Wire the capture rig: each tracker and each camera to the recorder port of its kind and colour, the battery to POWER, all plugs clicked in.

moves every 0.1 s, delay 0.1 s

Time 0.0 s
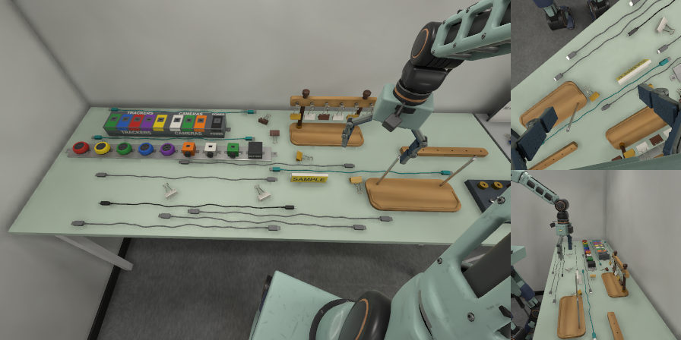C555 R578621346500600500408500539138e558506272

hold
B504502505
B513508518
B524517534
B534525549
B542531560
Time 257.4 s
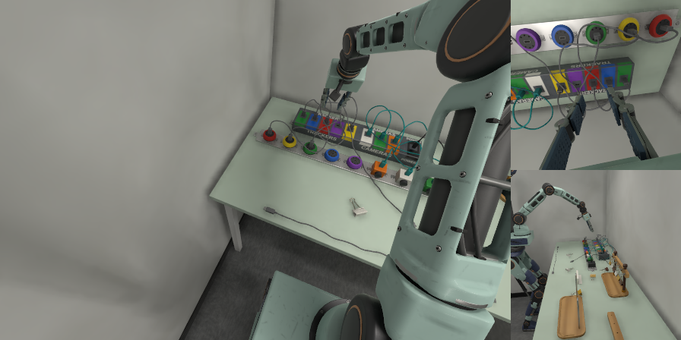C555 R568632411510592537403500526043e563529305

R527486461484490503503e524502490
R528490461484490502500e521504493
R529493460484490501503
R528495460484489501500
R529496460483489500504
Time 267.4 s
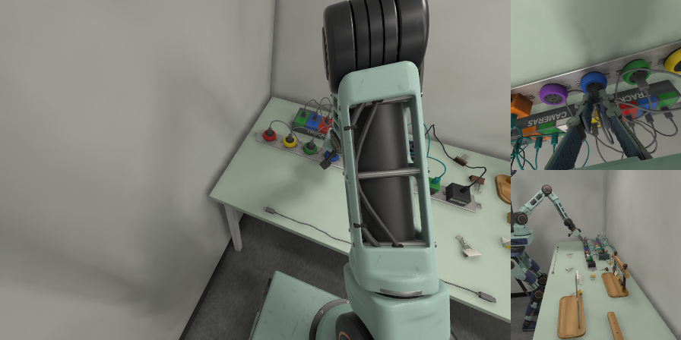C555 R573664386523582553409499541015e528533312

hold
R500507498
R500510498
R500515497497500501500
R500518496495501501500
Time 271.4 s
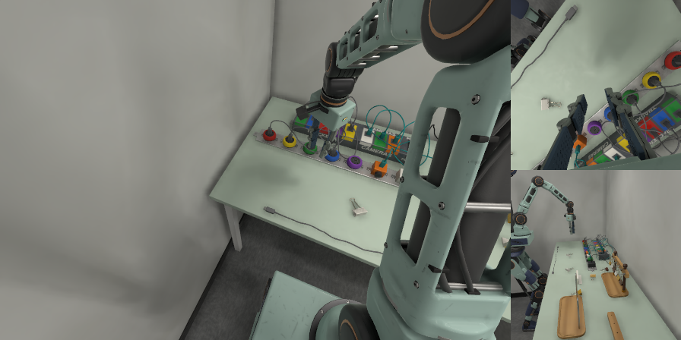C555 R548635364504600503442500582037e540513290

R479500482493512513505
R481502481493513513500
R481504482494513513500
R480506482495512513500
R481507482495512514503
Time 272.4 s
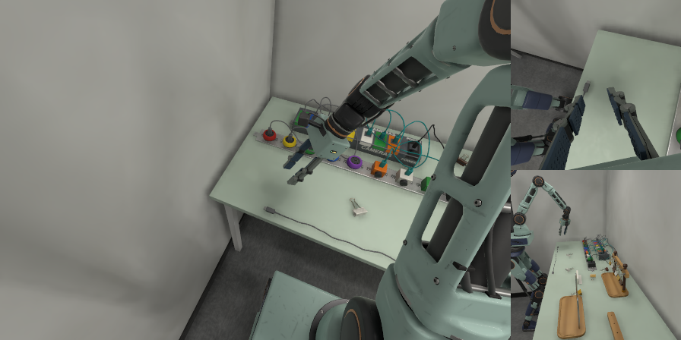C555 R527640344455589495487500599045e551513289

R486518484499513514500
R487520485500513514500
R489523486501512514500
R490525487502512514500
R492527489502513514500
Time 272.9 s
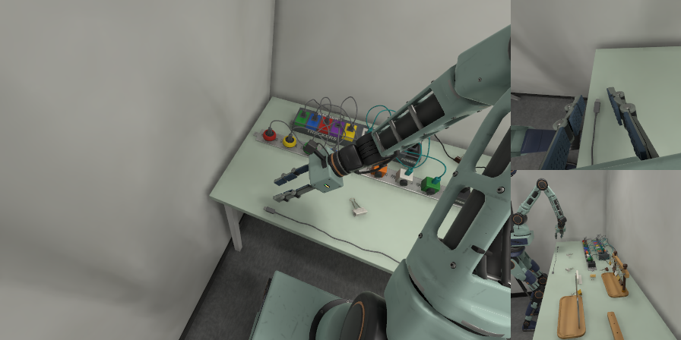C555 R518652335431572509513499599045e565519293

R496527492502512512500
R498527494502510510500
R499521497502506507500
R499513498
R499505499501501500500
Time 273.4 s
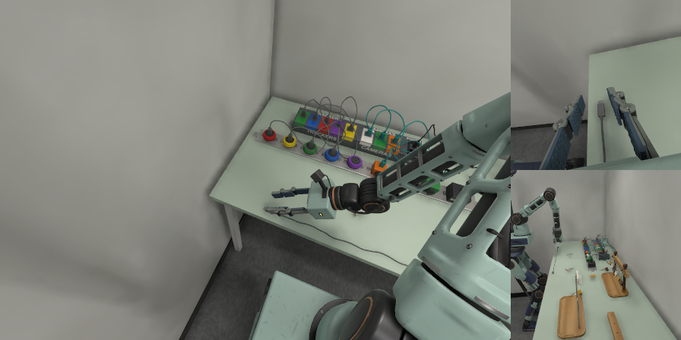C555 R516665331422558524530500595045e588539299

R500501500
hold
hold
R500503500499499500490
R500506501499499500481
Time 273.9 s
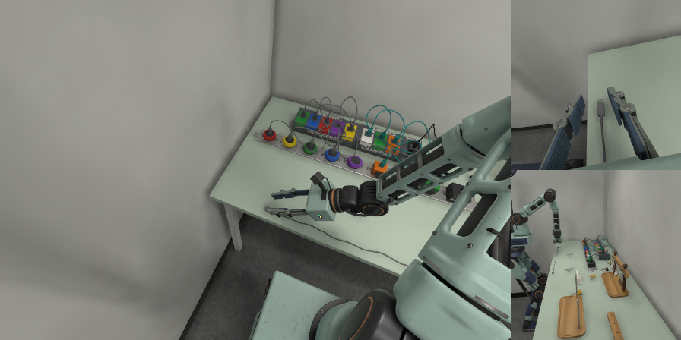C555 R516666331422558525531499595045e589541300

R500511501
R500515501
R500517501
R500517500
R500515500500500500500
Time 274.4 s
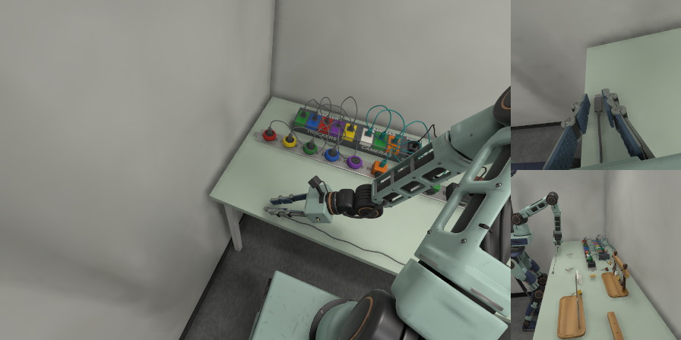C555 R516673332422558524530500596026e591547303

R500513500
R500508500
R500504500500500500500
R500503500
hold
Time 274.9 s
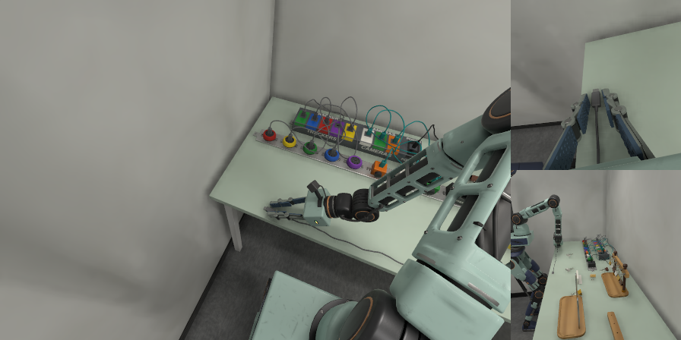C555 R516678332421557524529500596026e593553305

R500503500499500499490
R500503500499500499490
R500503500500500500490
R500503499499500500480
R500502499499500499500
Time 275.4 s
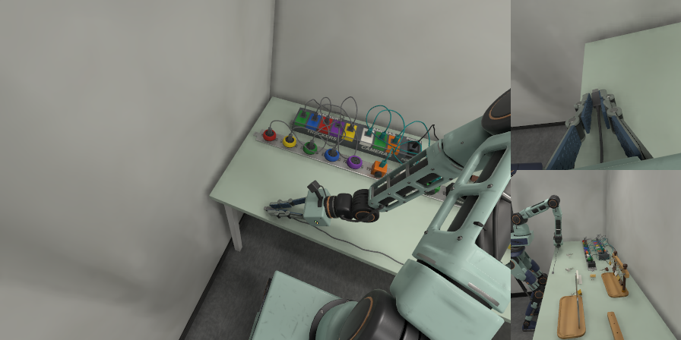C555 R516678332421556524530500596016e593554305

hold
hold
hold
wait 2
R501497499499499498500
R501490500499498497500
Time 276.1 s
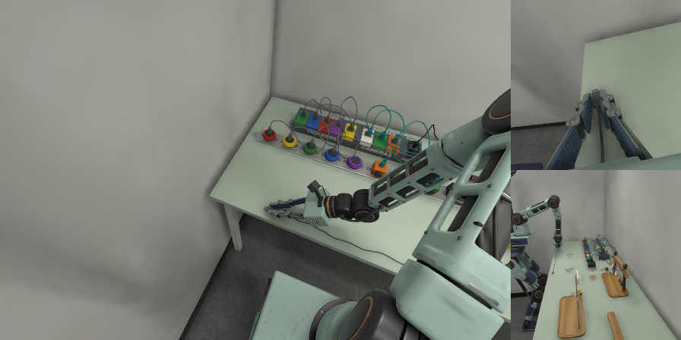C555 R516678332421557524530500596015e593554305

R501473502499496496500
R503460503498493493500
R505453505498490490500
R508449507498488489500
R513450508498488488500
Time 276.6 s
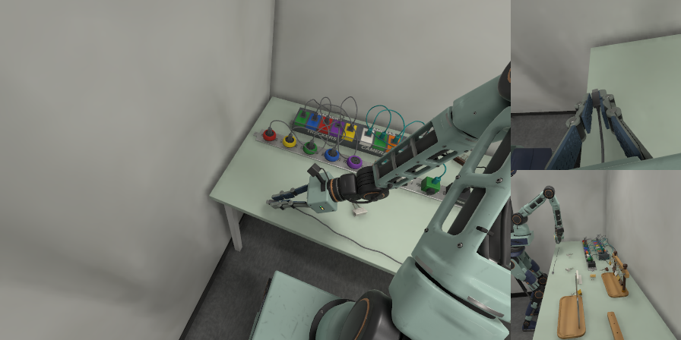C555 R517665333425564517522500597015e578532300

R517452509498488488500
R521453512498488488500
R525455514499488487500
R528459516500487487500
R531461518501487486500
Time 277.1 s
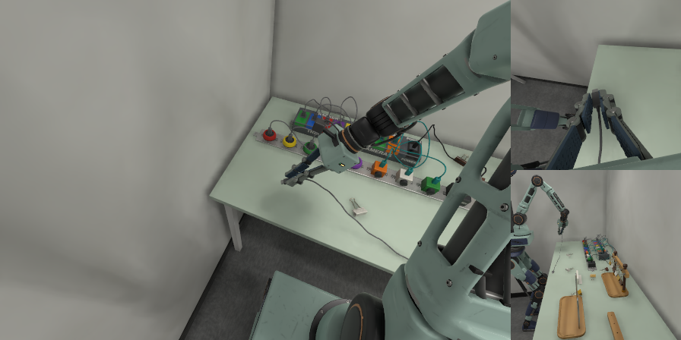C555 R527636339442582499498500600015e556512284

R534465521501487486500
R535469523502487487500
R537473526503487487500
R537478528503487487500
R535483530504487487500
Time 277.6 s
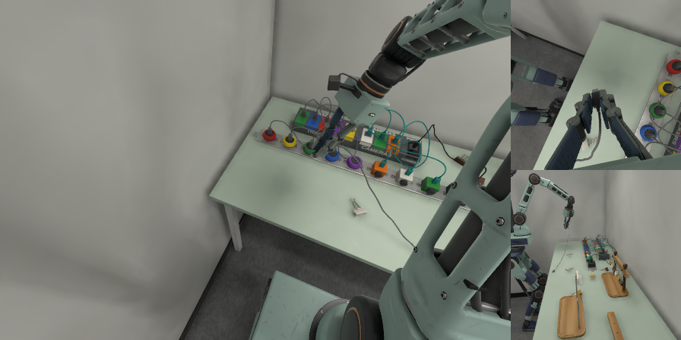C555 R546617350466594491475501597015e551509282

R535486533505487487500
R533491535506488487500
R531495537507488487500
R529500539507487488500
R527504540508487488500
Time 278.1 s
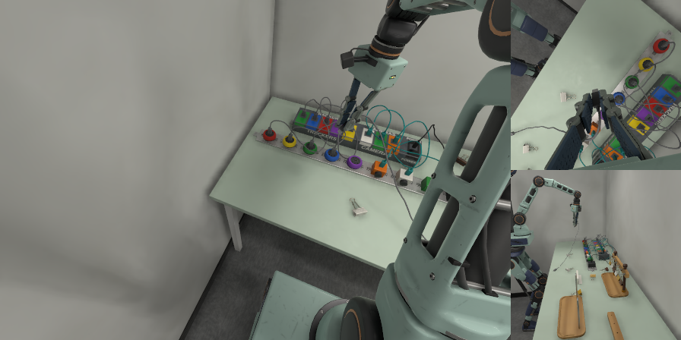C555 R564611368491599494453501588015e552514291

R523509541509488489500
R519513542510488489500
R517518542510487489500
R514523541510487489500
R511527540511487490500
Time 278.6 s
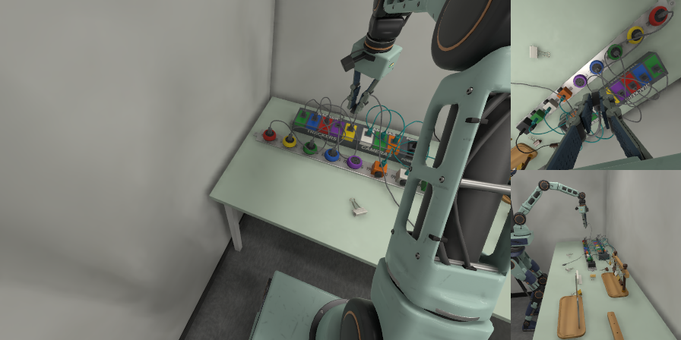C555 R577616390512599508433502574015e552522301

R509532537511487491500
R507537534512487492500
R505541530512487492500
R504543526512488493500
R503544522512488493500
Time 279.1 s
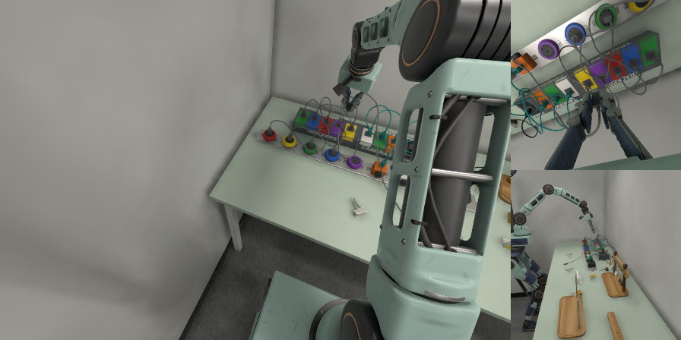C555 R582633409523592531418502557015e551531309

R503540515510490495500
R502534510508492497500
R502527507506495498500
R502521504504497499500
R501513502
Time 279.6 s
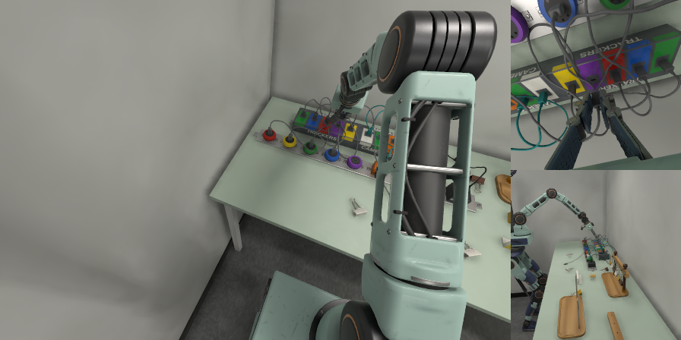C555 R584652418524584549410501543015e550539316

R501508501500499500500
hold
hold
hold
R500502499501501500500
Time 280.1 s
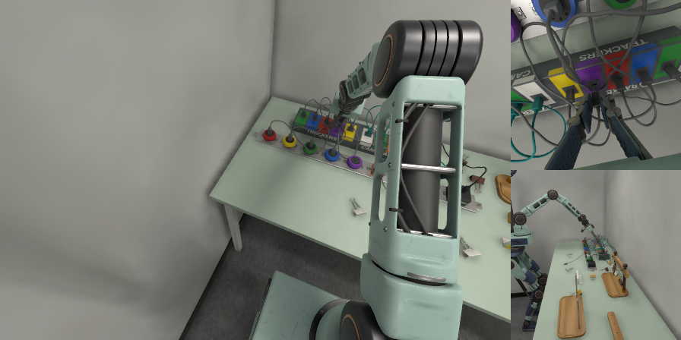C555 R584656418524583551409501541015e550542318

R501504498
R501506499
R501506500
R502505500
R503502499
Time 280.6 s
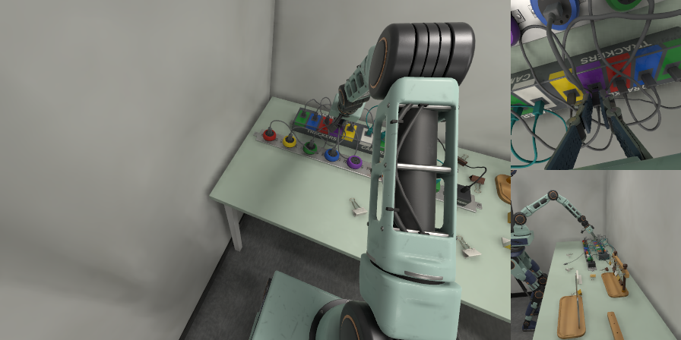C555 R585659418524582551409501542015e549543318

R501500500
R497500501
hold
R499500500
hold
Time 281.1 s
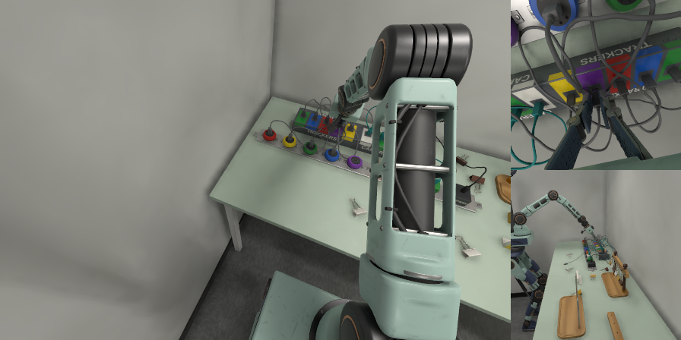C555 R584659418524582551409501542015e549543319

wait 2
R500502500
R500504499
R500505499
R499505498
R499506498
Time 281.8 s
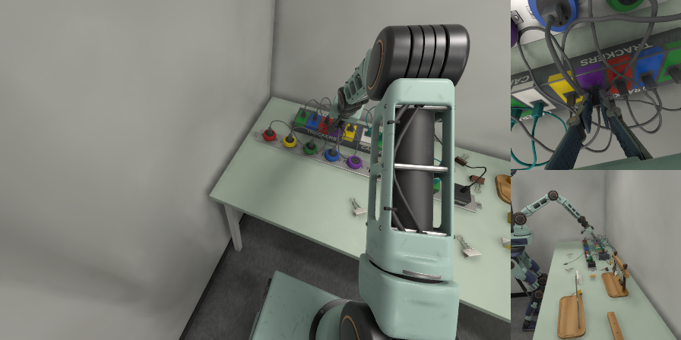C555 R584660418524582552409501542015e549543319

hold
R500505498
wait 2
R500507498
R500510497
R500515496498500501500
R500519495496500501500
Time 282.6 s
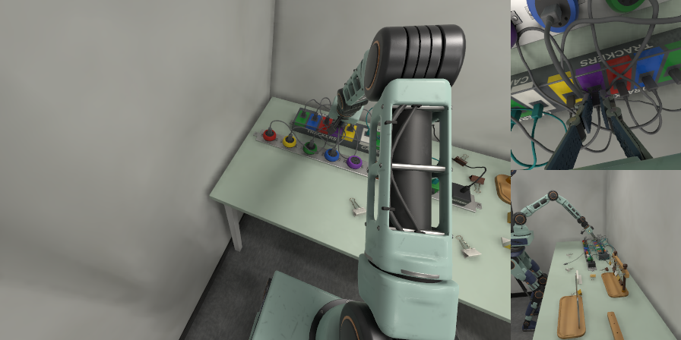C555 R584660418525581553409500542015e548544320

R500523494494500501500
R500526493493501502500
R500524492
R500523492
R500517494495500501500
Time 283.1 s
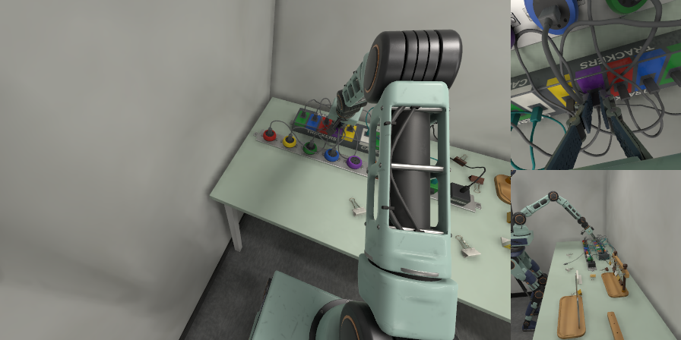C555 R585662419524582552409500542015e549545321

R500511496497500500500
R500507497498500500500
R500504498
R500503498499500501500
hold
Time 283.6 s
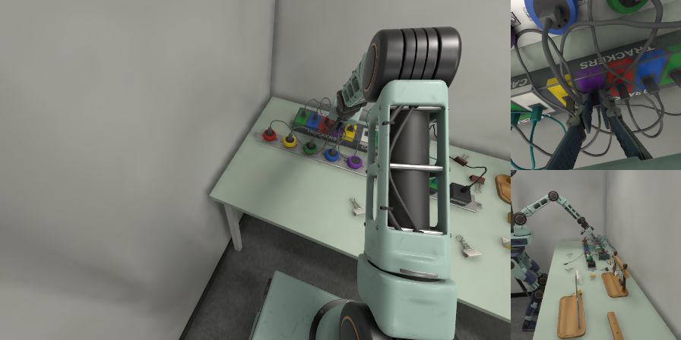C555 R584661418525582552409501541015e548545320

hold
R500501499
R500499500500500500515
hold
hold
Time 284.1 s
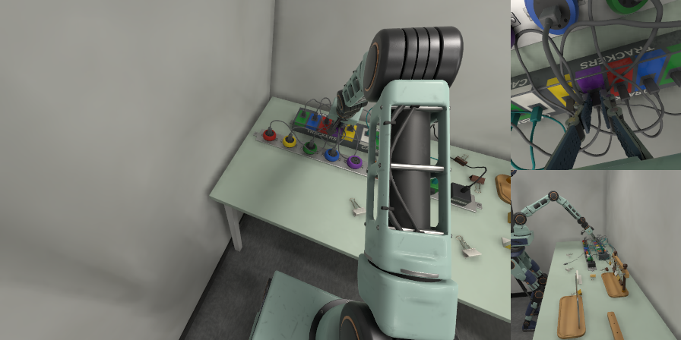C555 R584662418524582552409500541017e548544320

hold
R500500500
R499498498
R499494496
R497487493
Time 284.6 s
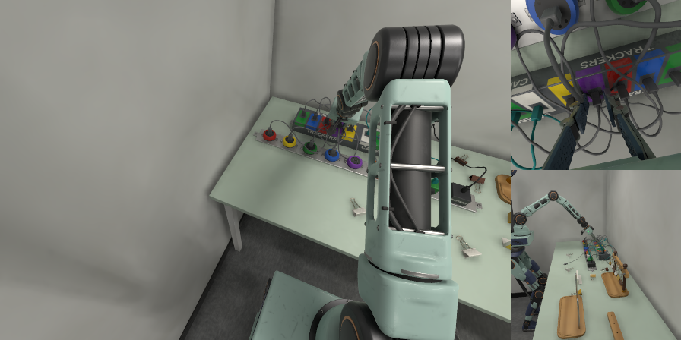C555 R584661418524582553409500541030e548544319

R495479490500500500503
R495471488499500500500
R496466488497499501506
R501462486493497503500
R507459482490495504510
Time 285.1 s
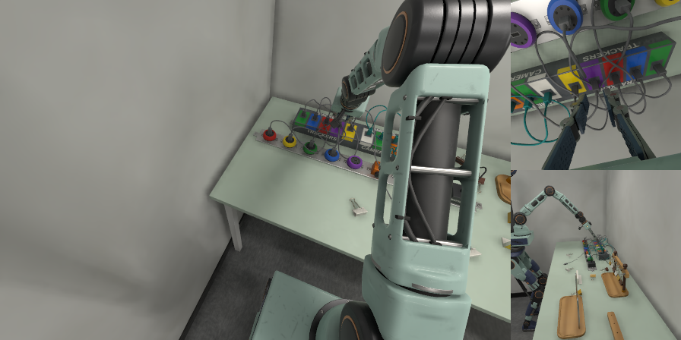C555 R582648413524582552409501541030e548533312

R514460476487494505500
R517463468485493505503
R519469461484492506500
R521474457484492506503
R522481456484493505500
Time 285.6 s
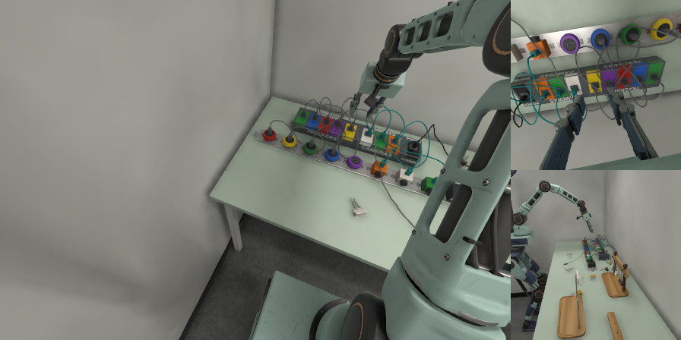C555 R589628397512594533405501530043e565523298

R522485454484493504504
R523488453483492504500
R525491451483492503503e517502493
R525495451482492503500
R525497450482492502504
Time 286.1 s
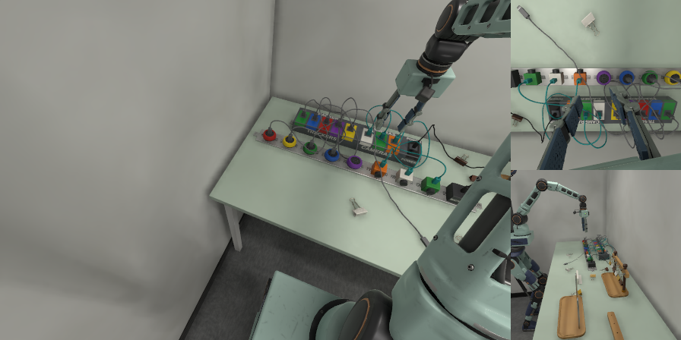C555 R602620370501600502401501515054e573521290

R523500451482493502500
R524502450482493501503
R524505451482493501500
R523508452482492500504
R523511452482492499500
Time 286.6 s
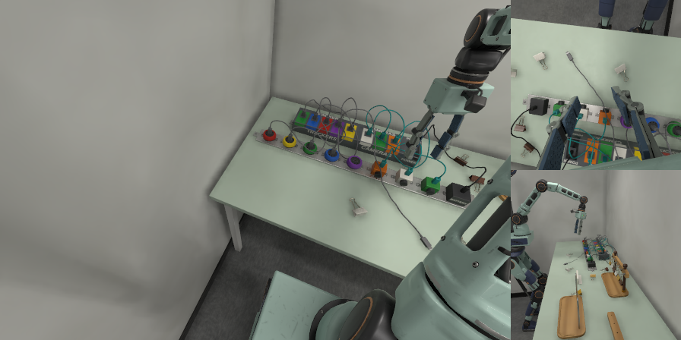C555 R614620343500596471400500501063e578523289

R522513452482492499500
R521517453482493498500
R520521455482493498500
R519525459483492497500
R518531461483492497500
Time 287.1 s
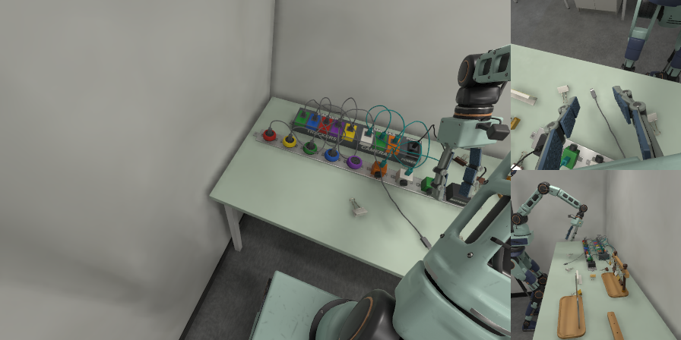C555 R625629318508581442401500486065e582527292

R515537465484492497500
R512540472485493496500
R508542481486494496500
R505539488489495497500e507535522
R502527494494496498500e505524514
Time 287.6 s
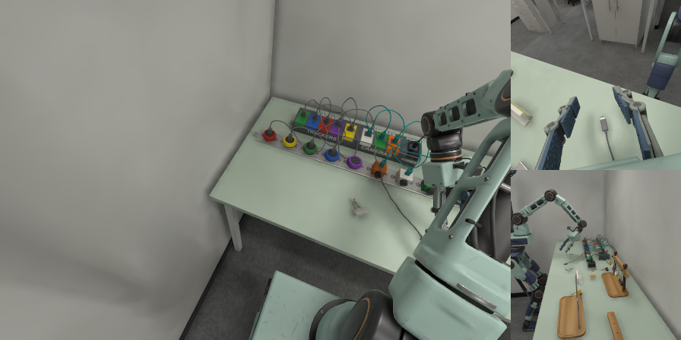C555 R631650303520561423403500474065e586542302

R501515498498498499500e502512507
R500506500e501505503
hold
hold
hold
